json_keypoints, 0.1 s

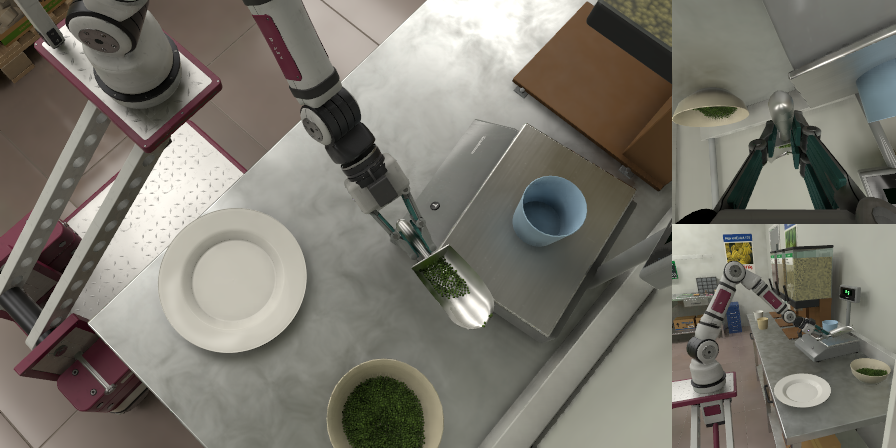R 318 -653 184, -9 -84 -54, 94 -25 24, 17. Camera 33 -741 1115, 23 21 -95, 68 -73 0
{"arm": {"points": [328.6, -552.9, 248.7, 300.8, -648.4, 179.0, 335.8, -657.9, 188.0]}}

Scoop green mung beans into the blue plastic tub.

{"arm": {"points": [367.7, -541.7, 263.3, 356.6, -639.9, 194.5, 375.7, -643.3, 199.2]}}
